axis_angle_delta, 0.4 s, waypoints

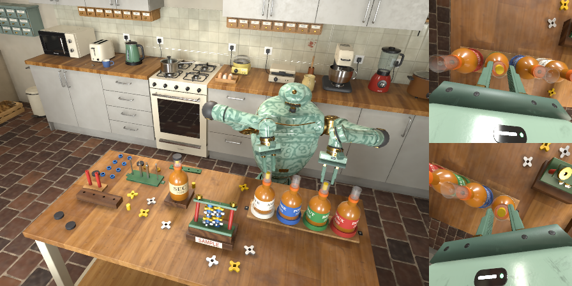R 491 -180 283, 37 11 -92, 32 -95 2, 32. L 566 66 281, 36 -14 -92, -37 -93 -1, 32. Base. Camera 1543 -463 1106, -84 2 -54, 1 100 2

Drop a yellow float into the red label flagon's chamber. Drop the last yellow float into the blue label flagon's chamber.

right position: -0.4 -2.0 4.2; rotation: 0.01 0.00 -1.00 4.3; gripper: 3.8
left position: 0.0 -0.1 3.4; rotation: -0.39 -0.91 -0.14 0.1; gripper: 3.8
base: 0.0 0.0 0.0
